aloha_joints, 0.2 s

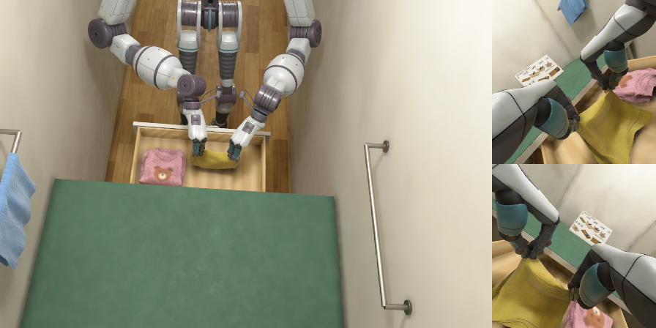R joints 15 27 -44 116 -18 -64 54, 563 -52 832, 33 1 -95, 95 3 33, 0, tips 17 43 152, 27 58 153, 7 58 153. L joints 9 25 -23 112 28 -50 -4, 576 85 833, 24 -15 -96, -80 52 -28, 0, tips 20 -54 151, 29 -68 155, 6 -63 152. Torso joints 569. Base. Camera 1405 -96 2385, -45 13 -88, 6 99 11
[0.161, 0.437, -0.398, 1.962, 0.482, -0.878, -0.068, 0.00, 0.020, -0.054, 0.151, 0.029, -0.068, 0.155, 0.006, -0.063, 0.152, 0.255, 0.471, -0.766, 2.022, -0.313, -1.125, 0.950, 0.00, 0.017, 0.043, 0.152, 0.027, 0.058, 0.153, 0.007, 0.058, 0.153, 0.569, 0.000, 0.000, 0.000]

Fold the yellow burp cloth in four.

[0.163, 0.426, -0.402, 1.923, 0.473, -0.815, -0.087, 0.00, 0.024, -0.073, 0.143, 0.029, -0.050, 0.147, 0.006, -0.060, 0.151, 0.250, 0.463, -0.762, 1.981, -0.358, -1.068, 0.973, 0.00, 0.024, 0.069, 0.143, 0.029, 0.043, 0.146, 0.007, 0.053, 0.150, 0.569, 0.000, 0.000, 0.000]
